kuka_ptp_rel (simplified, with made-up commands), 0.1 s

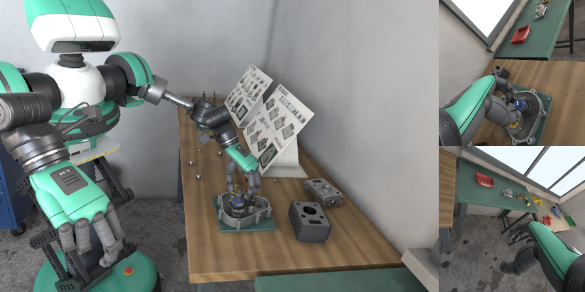R joints 66 48 -26 98 55 -96 20, 578 -299 223, -1 1 -100, 100 7 -1, 58, tips 15 10 125, 24 83 125, 6 84 126, -10 40 66, -22 39 59. L joints 67 39 -53 103 38 -88 53, 586 154 99, 0 0 -100, -99 -11 0, 36, tips 15 -21 124, 24 -72 125, 6 -72 126, -10 -43 56, -22 -41 51. Torso joints 234. Base. Camera 911 -485 574, -49 76 -43, 81 58 10

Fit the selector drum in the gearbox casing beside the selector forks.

R: PTP_REL {A1 0.05, A2 -0.05, A3 -0.05, A4 0.11, A5 -0.05, A6 -0.09, A7 0.11}
R: GRIP(58.5)
L: PTP_REL {A1 -0.48, A2 3.54, A3 1.57, A4 1.86, A5 3.13, A6 1.49, A7 -3.08}
L: GRIP(37.6)
L: SET_ring({ring_x 0.0, ring_y 0.7, ring_z 1.3})
L: SET_little({little_x -0.5, little_y 0.0, little_z 1.0})
